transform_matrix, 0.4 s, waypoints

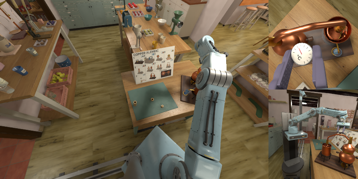R 737 205 1072, 26 -58 -77, -91 -42 1, 32. Camera -12 234 1549, 37 38 -84, 72 -70 0
matrix: 0.333 -0.906 0.261 0.737 -0.696 -0.423 -0.581 0.205 0.636 0.011 -0.771 1.072; gripper: 0.032

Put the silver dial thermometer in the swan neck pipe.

matrix: 0.657 -0.539 0.528 0.797 -0.414 -0.842 -0.344 0.198 0.630 0.008 -0.777 1.100; gripper: 0.023
